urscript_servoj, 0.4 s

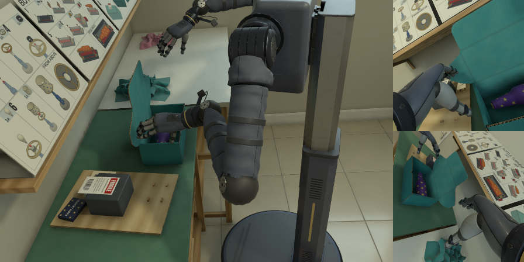R joints 38 73 -47 108 -69 40 116, 516 -265 255, 36 18 -91, 29 91 30, 96, tips 15 -12 123, 21 106 124, 4 106 125, -13 107 122, -28 104 102. L joints -5 40 -49 134 -45 -76 88, 411 174 157, 54 -3 -84, -80 -34 -50, 96, tips 15 10 123, 21 -103 125, 4 -104 125, -13 -104 122, -27 -99 105. Torso joints 825. Base. Camera -121 1063 881, 32 -75 -58, -94 -33 -9
servoj([0.6624, 1.2735, -0.8120, 1.8765, -1.2042, 0.6902, 2.0246]) # right
rq_move(0) # right
set_thumb([0.015, -0.012, 0.123]) # right
set_index([0.021, 0.106, 0.124]) # right
set_middle([0.004, 0.106, 0.125]) # right
set_ring([-0.013, 0.107, 0.122]) # right
set_little([-0.028, 0.104, 0.102]) # right
servoj([-0.0880, 0.6904, -0.8580, 2.3308, -0.7798, -1.3320, 1.5393]) # left
rq_move(0) # left
set_thumb([0.015, 0.010, 0.123]) # left
set_index([0.021, -0.103, 0.125]) # left
set_middle([0.004, -0.104, 0.125]) # left
set_ring([-0.013, -0.104, 0.122]) # left
set_little([-0.027, -0.099, 0.105]) # left
set_torso([0.825])
set_base([0.000, 0.000, 0.0000])

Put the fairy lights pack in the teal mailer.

servoj([0.6634, 1.2729, -0.8131, 1.8773, -1.2075, 0.6901, 2.0274]) # right
servoj([-0.2415, 0.9501, -0.6186, 2.3634, -0.6054, -1.2928, 1.8466]) # left
set_middle([0.004, -0.105, 0.125]) # left
set_ring([-0.013, -0.103, 0.122]) # left
set_little([-0.028, -0.102, 0.103]) # left
